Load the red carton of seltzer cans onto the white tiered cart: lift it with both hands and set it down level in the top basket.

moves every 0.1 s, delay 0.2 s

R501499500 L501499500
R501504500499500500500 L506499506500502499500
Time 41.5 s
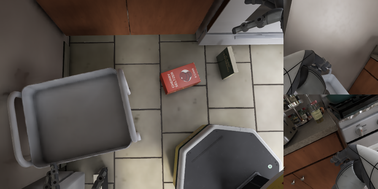C583 R575648328420556521537519591104t509490633i525612635m507613635r489613631e681632329 L467649222502551586599508493104t509510633i525388635m506387635r489387631e495678108

R500511499498500499500 L513499515501504498500
R499520500496500498500 L523499527502507497500
R499528501494500497500 L533500538502510496500
R499533502493500497500 L539503542502511495500e481504539
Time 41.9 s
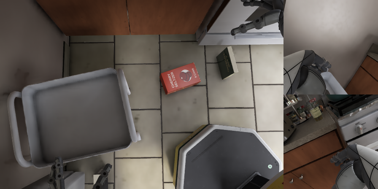C583 R575652328420557520537520591104t509490633i525612635m507613635r489613631e681633328 L471649226506550586599505489104t509510633i525388635m506387635r489387631e493678110

R500534502493500498500 L542506541502511494500e485510543
R500535502493500498500 L544509540501511493500e487512544
R500535503493500497500 L545511538501511493500e492513544
R500536504493500497500 L546515535500511494500e497517543
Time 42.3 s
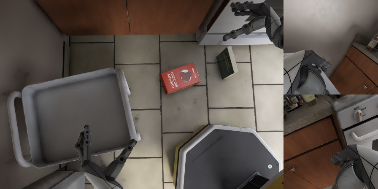C583 R574667328423562513538528588104t509490633i525612635m507613635r489613631e681640328 L488651245524547585596498474104t509510633i525388635m506387635r489387631e485679125

R501536504493501498500 L546519533499510494500e501520543
R502537504493501498500 L547522531499509493500
R502537505493500498500 L547525529498508493500
R502536505493501498500 L546528526497508493500
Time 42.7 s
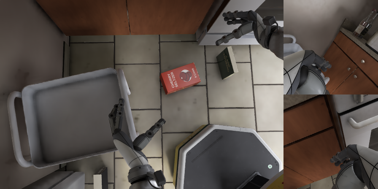C583 R574683330425566507540536584104t509490633i525612635m507613635r489613631e682647327 L508658260541544580591489460104t509510633i525388635m506387635r489387631e483686144

R503537505493501499500 L545531524497507493500e519527532
R503537505494501499500 L544534522496506493500e523528529
R504537506494501499500 L543537521495505494500e524526524
R504537505494502499500 L541539519495504494500e525525519
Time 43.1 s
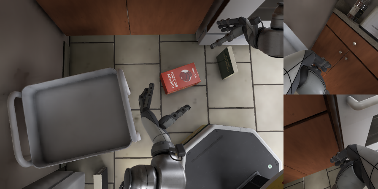C583 R574700332427568500541544580104t509490633i525612635m507613635r489613631e684655325 L528671272554542573584478451104t509510633i525388635m506387635r489387631e489696160

R505538505494502499500 L539542517495504494500e527525515
R505538505494502500500 L536544516494503494500e527523512
R505538505494502500500 L534546515493502495500e527521510
R506539504495502500500 L531548514492501495500e527519507
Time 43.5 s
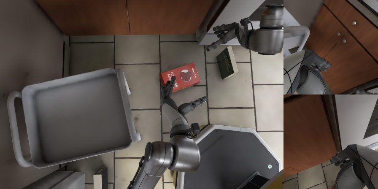C583 R576715335428569496544550575104t509490633i525612635m507613635r489613631e686662323 L544687279561542567579468448104t509510633i525388635m506387635r489387631e500707169

R507539503495503501500 L528550513492500495500e527517505
R507539502495503501500 L524553513492500496500e525515504
R508539502495503501500 L521555513491499497500e524514505
R509539501496503501500 L516556512490498497500e522512506
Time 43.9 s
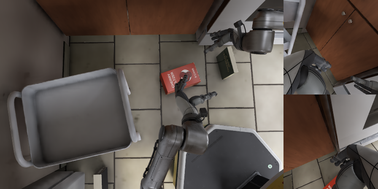C583 R579735337427568492546557568104t509490633i525612635m507613635r489613631e688669319 L560711287567544560574454451104t509510633i525388635m506387635r489387631e512716172

R509540500496503501500 L512556512490497497500e521510507
R509540500496503501500 L507557513490496498500e519508509
R510540498496503501500 L503558514490496499500e517506511
R511539496496504502500 L497558514490495500500e515503514
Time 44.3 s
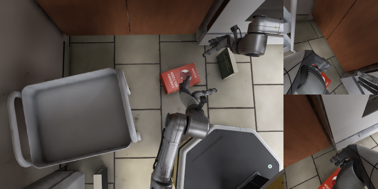C583 R582753337426566490548563562104t509490633i525612635m507613635r489613631e689677315 L567736292567549555573444460104t509510633i525388635m506387635r489387631e522721175

R511538495497504502500 L493556514489494500500e510500519
R512538495497504502500 L488555515489494501500e498492526
R511537494497504502500 L483553516489493501500e485483534
R511535493498504502500 L479550517490493502500e481477540
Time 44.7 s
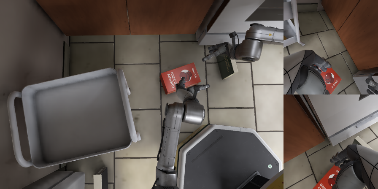C583 R587771336423563490549568555104t509490633i525612635m507613635r489613631e689685310 L566761299564557552575438475104t509510633i525388635m506387635r489387631e528723181

R511534491498504502500 L476547517490493502500e485475544
R510530491498503502500 L475541516491493502500e492475543
R509525492499503502500 L476534514492494503500e498477540
R508520493499503501500 L478527512494495503500e503479536
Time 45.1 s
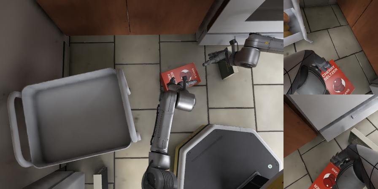C583 R591785334421561492549571550104t509490633i525612635m507613635r489613631e690693304 L559782306559564549577437489104t509510633i525388635m506387635r489387631e522714197

R506516494499502501500 L481522510495496503500e508483532
R505512495500502501500 L483517508496497502500
R504509496 L488512506497498501500
R502505497500501501500 L493506504498498501500
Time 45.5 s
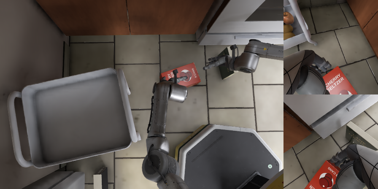C583 R594794331419558493549573547104t509490633i525612635m507613635r489613631e690698300 L549795311553571547579439501104t509510633i525388635m506387635r489387631e523705213

L498502501499499501500
R500499499
hold
hold
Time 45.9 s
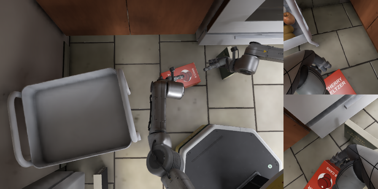C583 R595797330418557495549574546104t509490633i525612635m507613635r489613631e690699299 L545799313552573545580440505104t509510633i525388635m506387635r489387631e526704217

hold
hold
R500498499 L500498499
hold
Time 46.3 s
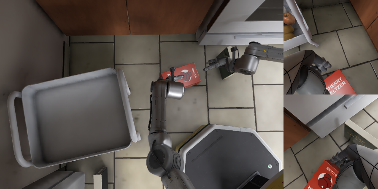C583 R595797330418557495549574546104t509490633i525612635m507613635r489613631e690699299 L545799313551573545580440505104t509510633i525388635m506387635r489387631e526704217

R500498499
L500498499
hold
L500499499
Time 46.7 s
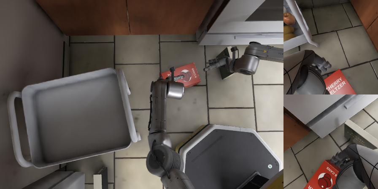C583 R595797330418557495549574546104t509490633i525612635m507613635r489613631e690699299 L545799313551573545580440505104t509510633i525388635m506387635r489387631e526704217

R500503500e498503501 L500503499e502503502
R500509500e498509501 L500508499e502509502
R500514499e499516500 L500514499e501516501
R500519499e498521500 L500520499e502520502
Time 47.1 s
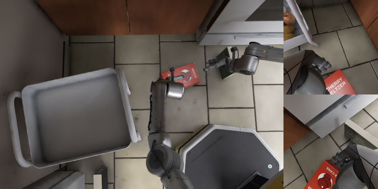C583 R595798330418557495549574546104t509490633i525612635m507613635r489613631e690700299 L545800313551573545580440505104t509510633i525388635m506387635r489387631e526704217

R500524500e496523500 L500524500e505521503
R499523500e496523500 L500523500e505521503
R499521499e497522500 L500522499e504521502
R500518499e499521500 L500519499e501520501
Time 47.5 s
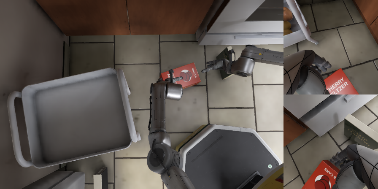C583 R595808330418558495549574546104t509490633i525612635m507613635r489613631e689708299 L545810313552573545580440505104t509510633i525388635m506387635r489387631e527712218

R501518500e500520500 L500518500e500520501
R501520500e499521500 L500519500e502521501
R500519500e498521500 L500519499e501521501
R499518499e499521500 L500518499e501520501
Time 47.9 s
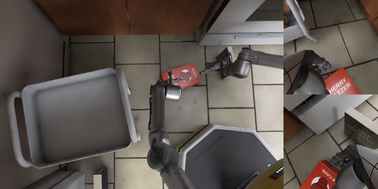C583 R595817330418557495549574546104t509490633i525612635m507613635r489613631e689717298 L545819313551573545580440505104t509510633i525388635m506387635r489387631e527721218

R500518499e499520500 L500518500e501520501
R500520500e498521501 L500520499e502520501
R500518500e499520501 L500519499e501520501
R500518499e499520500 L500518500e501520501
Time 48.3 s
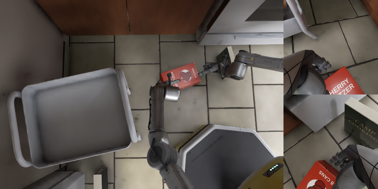C583 R595826329418557495549574546104t509490633i525612635m507613635r489613631e689726298 L545828313551573545580440505104t509510633i525388635m506387635r489387631e528730218

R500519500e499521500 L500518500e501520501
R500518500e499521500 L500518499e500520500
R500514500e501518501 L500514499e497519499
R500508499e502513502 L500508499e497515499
